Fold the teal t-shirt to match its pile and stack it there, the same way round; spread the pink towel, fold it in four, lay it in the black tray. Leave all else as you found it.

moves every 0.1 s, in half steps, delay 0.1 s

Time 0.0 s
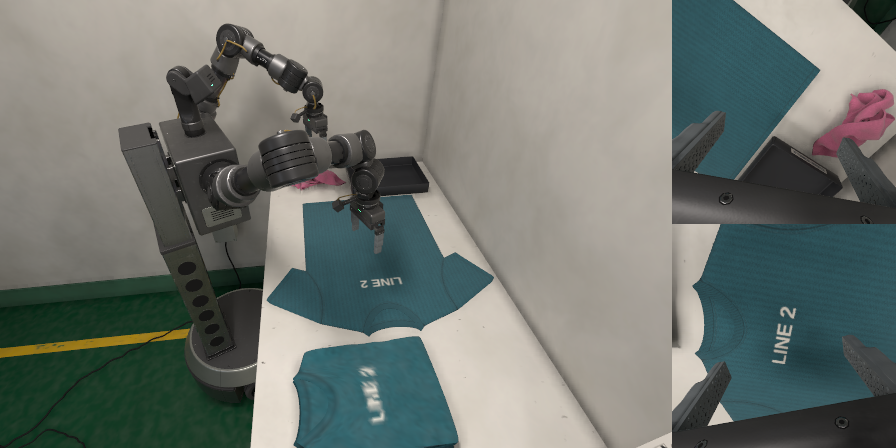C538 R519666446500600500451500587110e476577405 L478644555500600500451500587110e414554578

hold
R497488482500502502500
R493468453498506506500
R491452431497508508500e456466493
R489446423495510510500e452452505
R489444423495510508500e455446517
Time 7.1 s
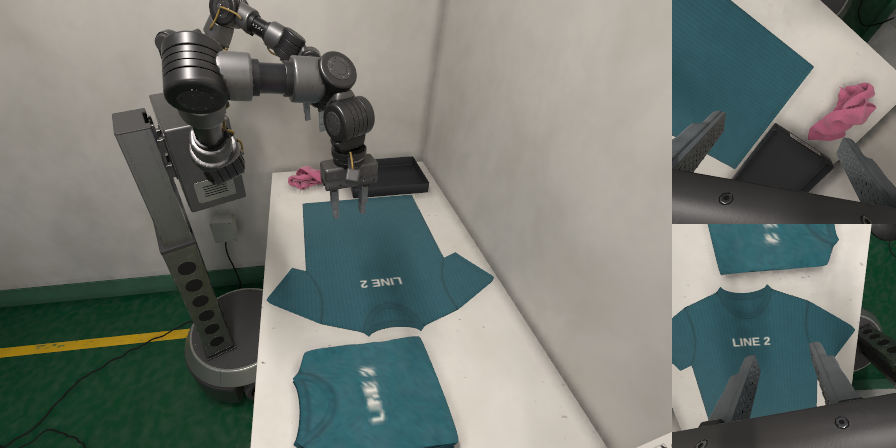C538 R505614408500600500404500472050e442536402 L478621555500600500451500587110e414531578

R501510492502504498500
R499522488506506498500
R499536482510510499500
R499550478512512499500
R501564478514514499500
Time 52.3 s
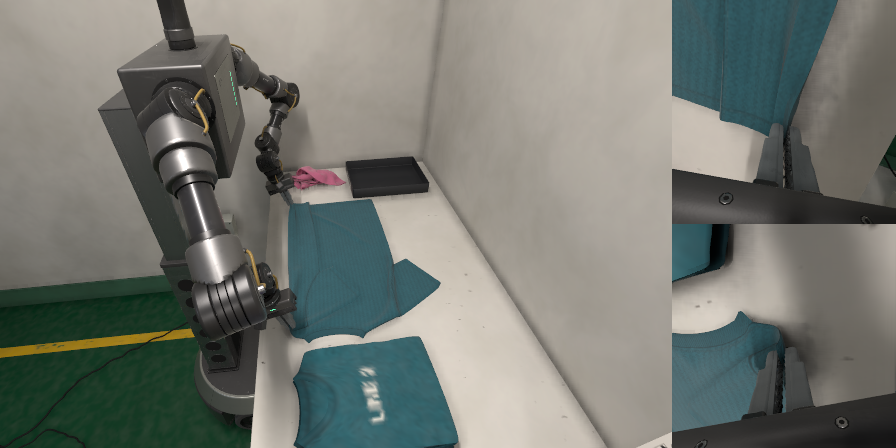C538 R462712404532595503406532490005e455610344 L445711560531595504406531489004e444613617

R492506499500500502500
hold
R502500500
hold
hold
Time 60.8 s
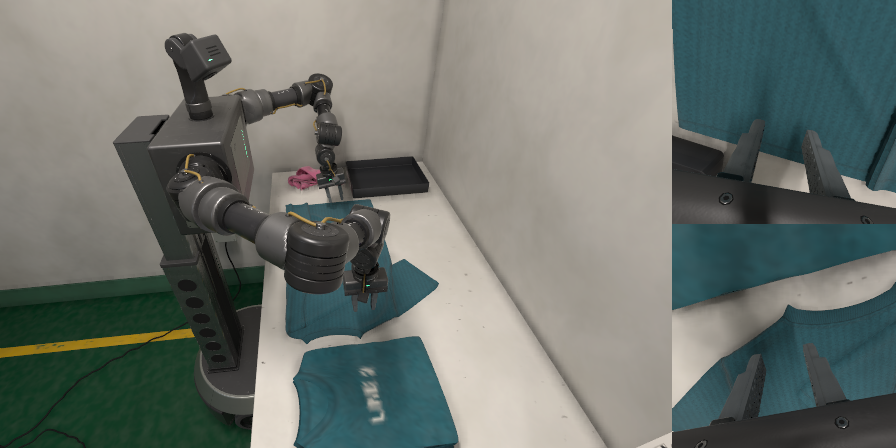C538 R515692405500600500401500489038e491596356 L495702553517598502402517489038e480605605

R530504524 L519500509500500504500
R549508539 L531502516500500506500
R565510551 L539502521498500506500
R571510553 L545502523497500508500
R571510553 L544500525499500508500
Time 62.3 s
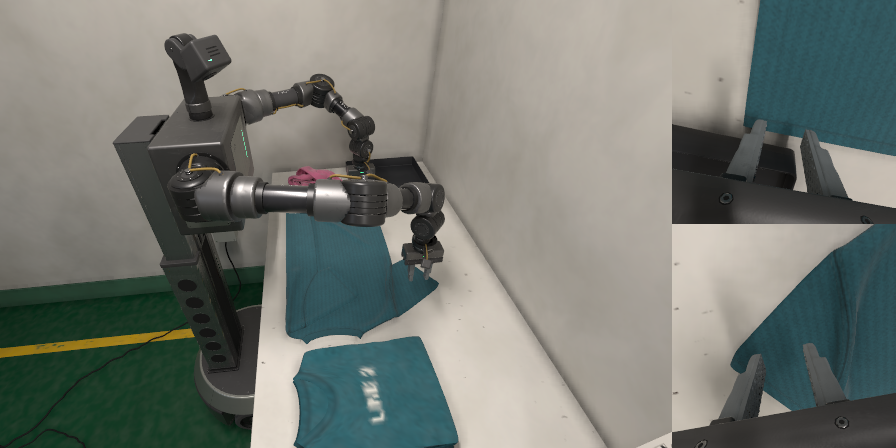C538 R563700440500600500401500490038e513606412 L523704567500600500401500489035e482605602

R546552535 L521534515500500502500
R536558529 L515534511
R525550518 L510530507
R515534511 L508520505
R508518505
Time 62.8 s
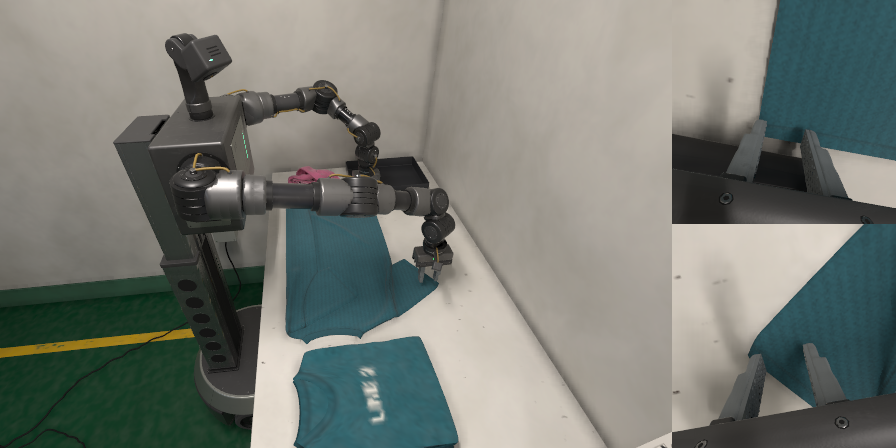C538 R571711447500600500401500490038e510622435 L527712570499600500401499489035e484610599

hold
hold
hold
hold
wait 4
R500504500 L498504500
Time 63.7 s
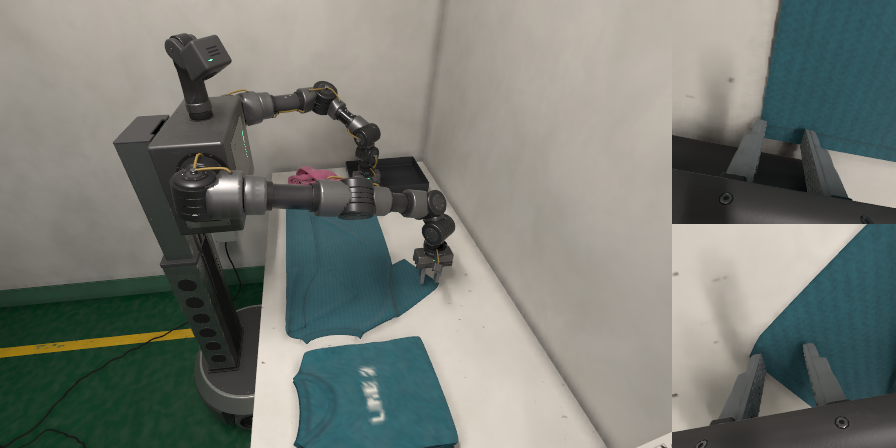C538 R571712447501600500401501490038e510623437 L527712570500600500401500489035e484610599

R500510500 L498510500
R498518500 L498516500
R498520500 L498518500
R500518500 L498518498
R500514500 L498516498
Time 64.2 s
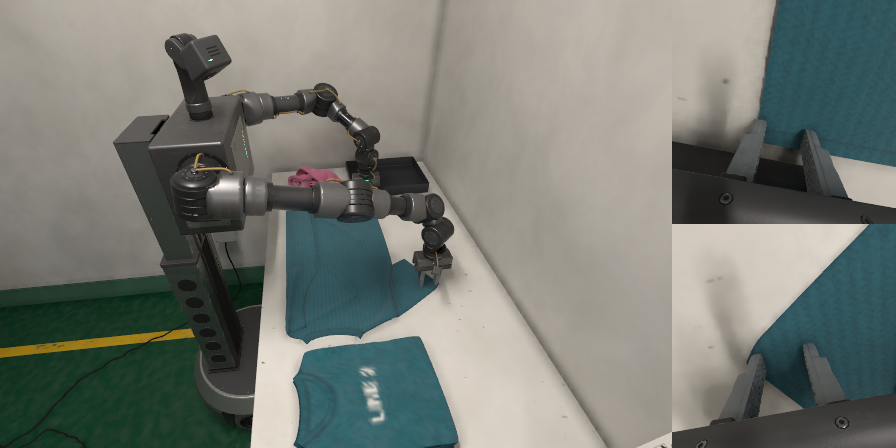C538 R571715447500600500401500490038e509626438 L527716570499600500401499489035e484613598

R500508500
R500504500 L498504500
hold
hold
hold
R498504500500500500496 L496504500500500500496
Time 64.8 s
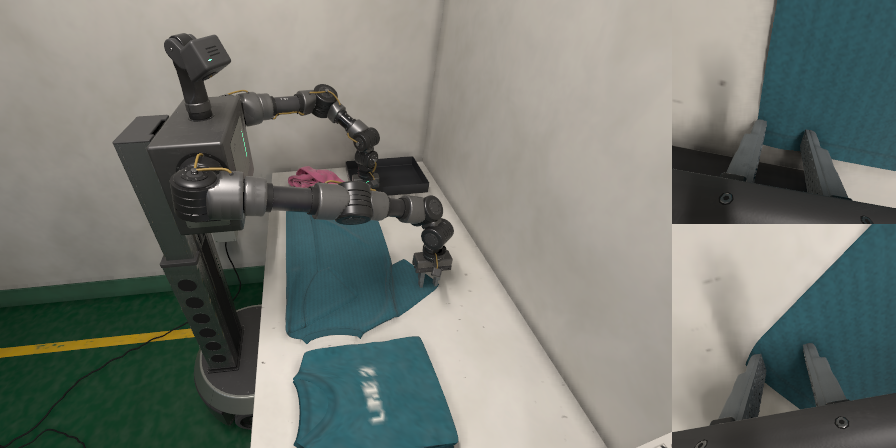C538 R571716447501600500401501490038e508627438 L527716570500600500401500489035e484613598

R496504500500500500490 L496504500500500500490
R494504500500500500490 L494504500500500500490
R494504500500498500492 L494504500
R494504500 L494504500500500500497
R494504500500500502497 L494504500500500502494
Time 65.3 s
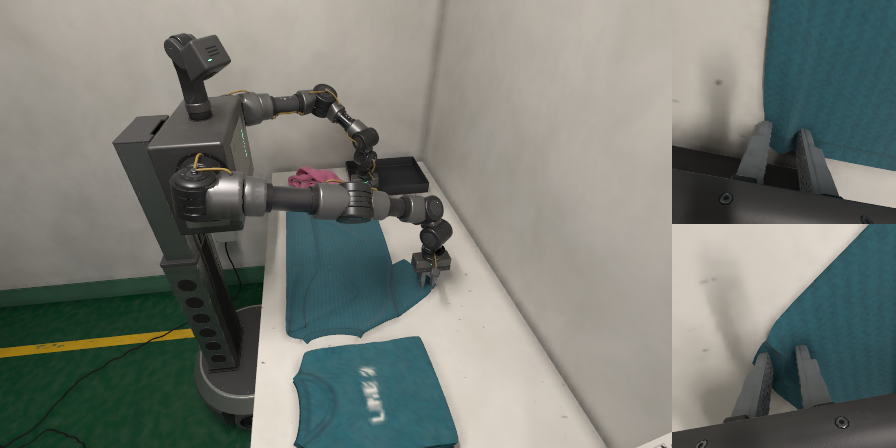C538 R570716447501600500401501489024e509626437 L526716569500600500401500489022e484613599

R494504500 L494504500
R492504499500500500495 L494504500500500500497
R492504499 L494504500
R492504497500500500495 L494504500500500500496
R494504498 L494504500
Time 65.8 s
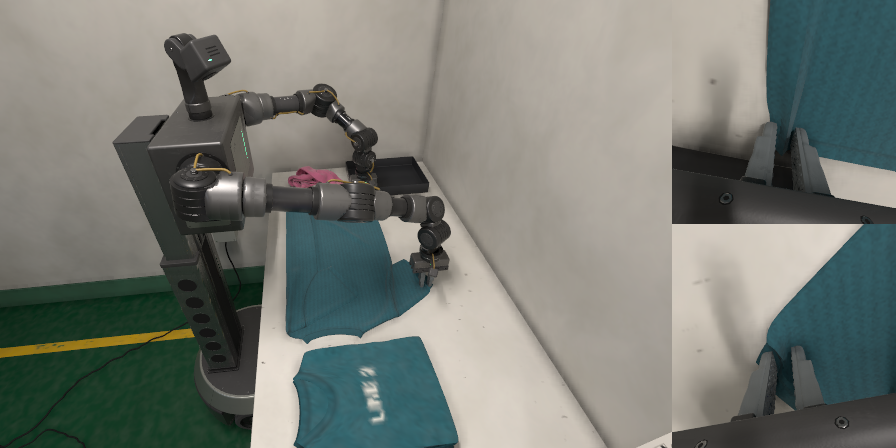C538 R568716447501600500401501489012e510624434 L524716569500600500401500489012e483613600

R494504498500500500494 L494504502500500502494
R492504499500500500494 L492504501500500502494
R490504497 L490504499
hold
hold
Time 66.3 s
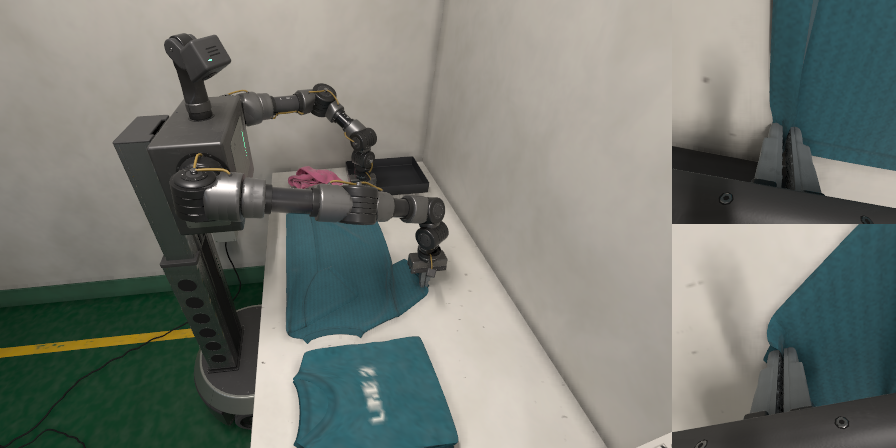C538 R567716446501600500401501489003e511622429 L523716569500600500401500489006e483613600

R498504500500500502500 L498504502498500500490
hold
L498504500500500500500
hold
R498504500
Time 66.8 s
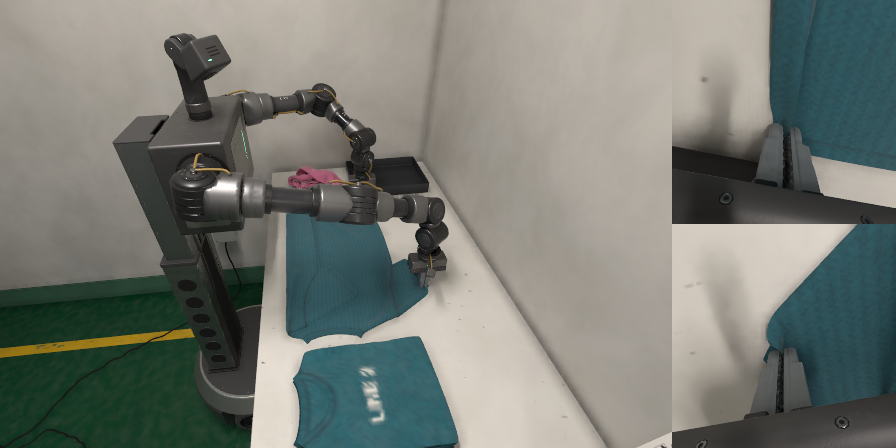C538 R567716446501600500401501489003e511623430 L523716569500600500401500489005e483613601

hold
hold
R496478500500500500500 L498492500500500498500
R490450499500500498500 L498478500500500494500e495480512
R486432497500500496500 L496470500501500492500
R476432496 L490470499501500492500
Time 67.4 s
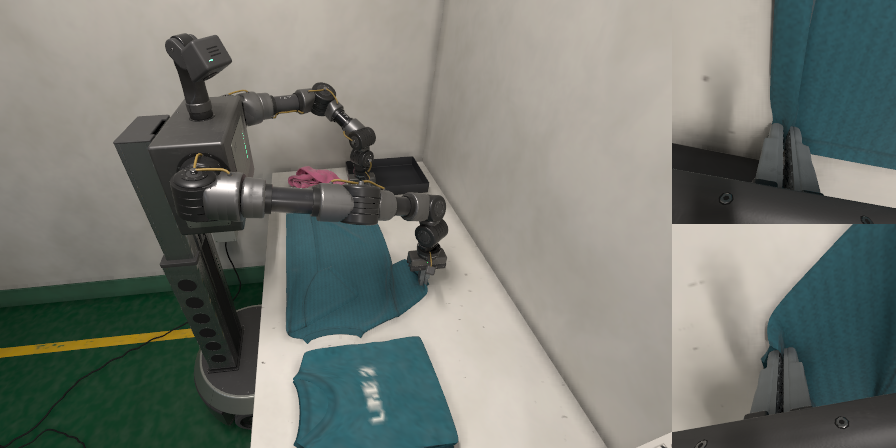C538 R566710446502600500401502489003e513615421 L523714569503600500401503489005e482610603

R468436496500500498500 L486472499501500492500
R460440495500500498500 L488474499501500492500
R454446495500500498500 L486476499501500492500
R448446492500500498500e494456437 L482476497501500492500
R440450492502500498500e490450439 L478476499501500492500
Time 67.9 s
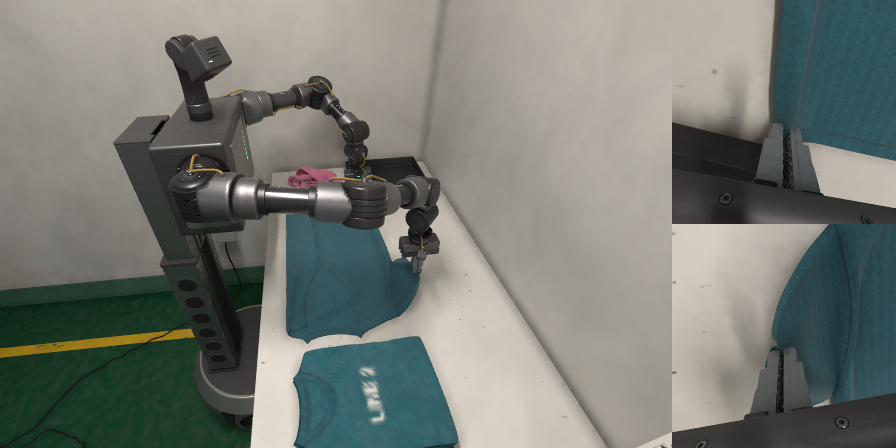C538 R557695445505600500401504489003e513604404 L520707569509600501401509489005e478606608

R434454494502500498500e488446443 L478478499500500494500
R426460493500500498500e487454453 L476482498500500494500
R424464493500500498500e485452455 L476482496501500492500
R420472491500500498500e485460459 L474486496501500492500
R416476490 L472486498503500492500
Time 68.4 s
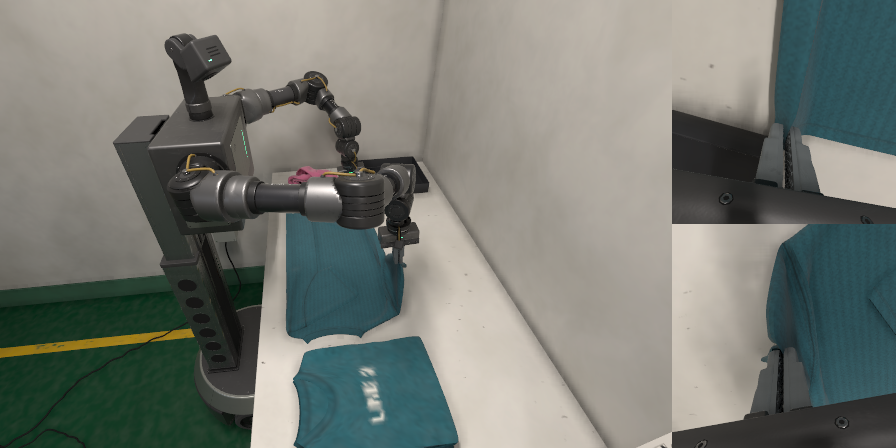C538 R540685444508600501401508489003e509592392 L514702568516599501402516489005e474604613

R414482490500500498500 L470490498503500492500
R414488490 L470490498501500492500
R412496490500500498500 L470494498501500492500
R414500490e493482489 L472496496501500492500
R414504492500500498500e496474502 L472500496501500492500
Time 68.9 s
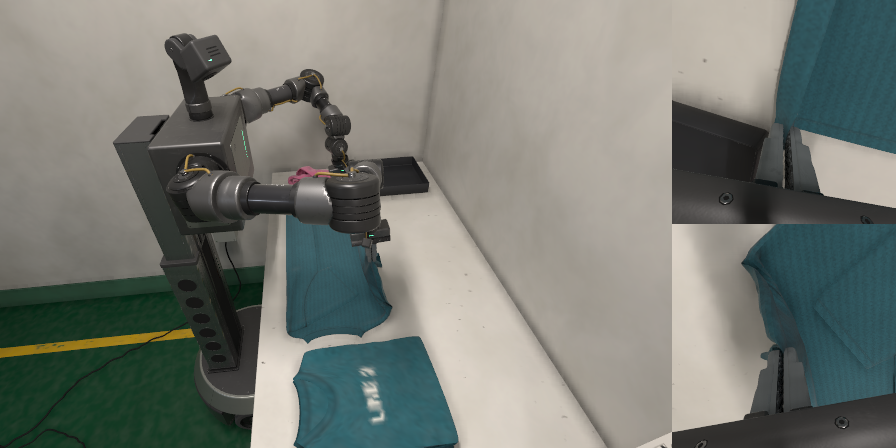C538 R519681441511599501401511489003e506589385 L507700568523597502403523489005e470603616

R416510490e499482508 L472504498501500492500
R418518492500500498500e505502510 L472506498501500492500
R422524491e509516515 L474508496503500492500
R426530491500500498500e512524523 L476510496503500492500
R434532492 L478510497501500492500
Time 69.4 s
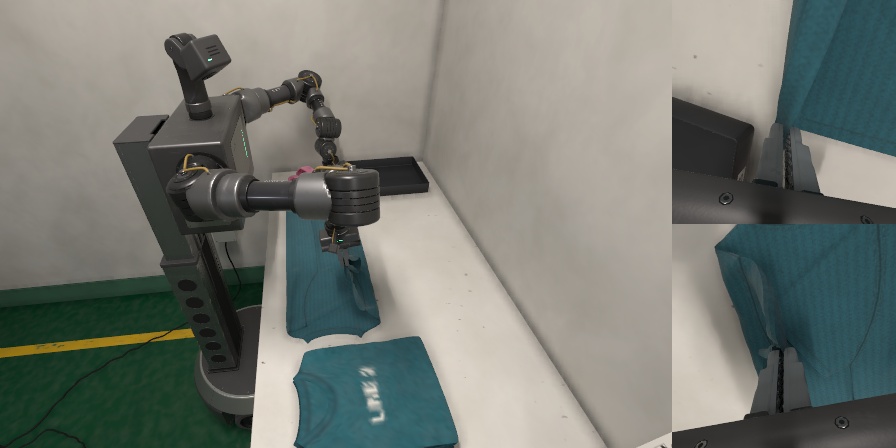C538 R499685439513599501401513490003e508589388 L500701567529596503405529490005e469605618

R448530494 L482510499
R464522498500500500500 L488508499500500496500
R474518498e506512526 L492508499500500496500
R472522502500498500500e510458565 L494508498500500496500
R472526500e504404625 L492508499500500496500
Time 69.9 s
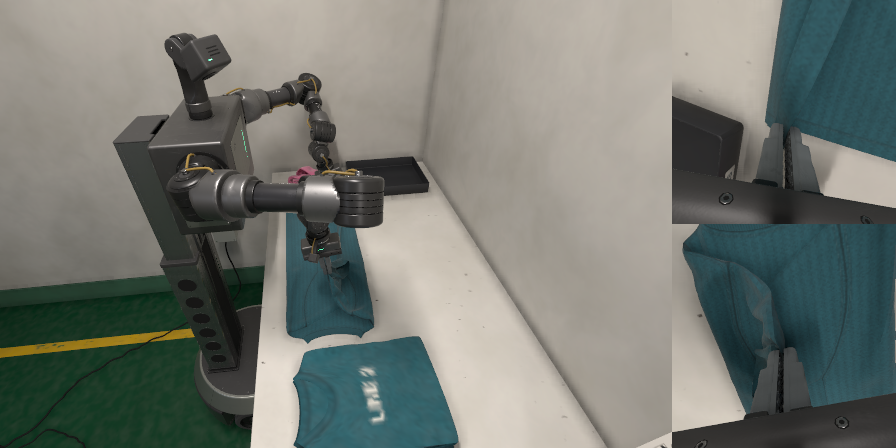C538 R488692438513599501401514490003e510592397 L497703566533594503406533490005e467609619

R474530496500500496500e503412637 L490510499500500494500
R474540494 L486518501501500492500
R470550494500502498500 L488522499501500492500
R474558492500500498500e515590513 L492522495501500492500
R480560493500500496500e512604497 L494524496501500492500
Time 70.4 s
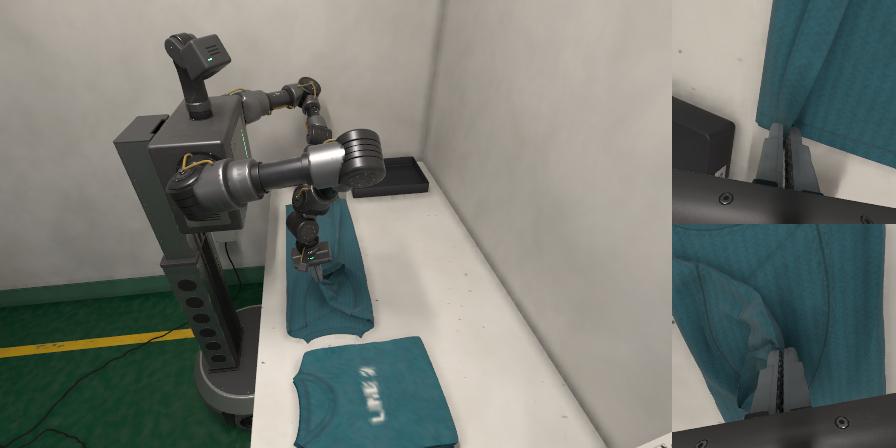C538 R481702437516599501402516490003e513591418 L494707566538592504408538490005e466614619

R488554497e507594480 L496522500501500492500
R492534501e505558488 L496514502
R498514500 L498506502500500498500
hold
hold
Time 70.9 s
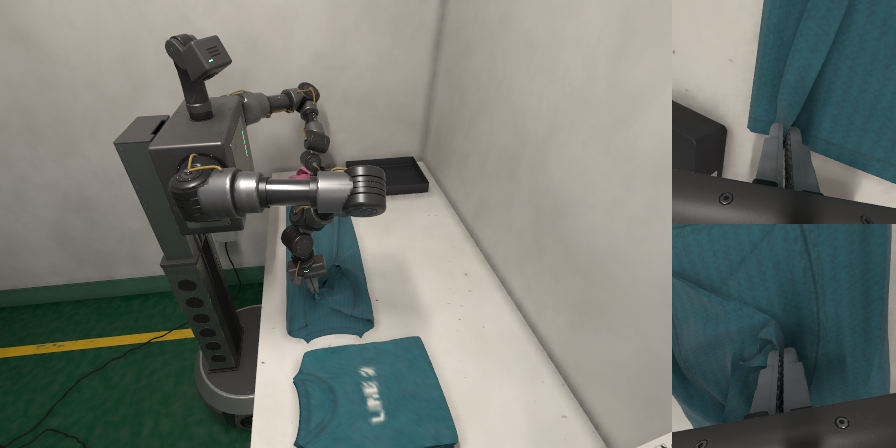C538 R479710437517598501402517490003e514604415 L493711566542591504410542490005e464617620

hold
hold
R494502502 L498502500
R490504499e500516502 L496504498
R486504499e500524502
